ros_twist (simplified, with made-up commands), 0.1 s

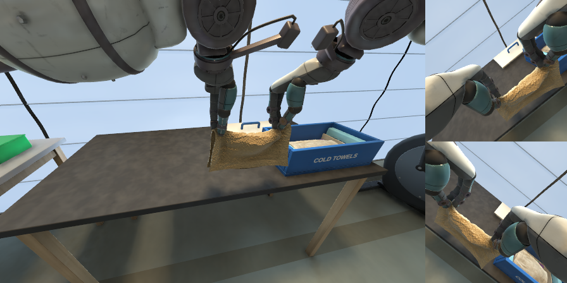R 607 -283 256, -1 -1 -100, 99 14 -1, 0, tips 21 56 150, 29 67 153, 6 69 153. L 611 -109 257, 0 0 -100, -99 17 0, 0, tips 23 -53 151, 30 -73 154, 5 -71 153. Base. Head -11 29. Camera 275 -19 407, 86 -17 -48, -20 -98 0

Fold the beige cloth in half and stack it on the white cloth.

right_twist: {linear: {x: 0.000, y: 0.000, z: 0.000}, angular: {x: 0.00, y: 0.00, z: 0.00}}
right_gripper: {position: 0.000}
right_thumb: {thumb_x: 0.000, thumb_y: 0.000, thumb_z: 0.000}
right_index: {index_x: 0.000, index_y: 0.000, index_z: 0.000}
right_middle: {middle_x: 0.000, middle_y: 0.000, middle_z: 0.000}
left_twist: {linear: {x: 0.000, y: 0.000, z: 0.000}, angular: {x: 0.00, y: 0.00, z: 0.00}}
left_gripper: {position: 0.000}
left_thumb: {thumb_x: 0.000, thumb_y: 0.000, thumb_z: 0.000}
left_index: {index_x: 0.000, index_y: 0.000, index_z: 0.000}
left_middle: {middle_x: 0.000, middle_y: 0.000, middle_z: 0.000}
cmd_vel: {linear: {x: -0.019, y: -0.057}, angular: {z: 0.00}}
head: {pan: 0.00, tilt: 0.00}
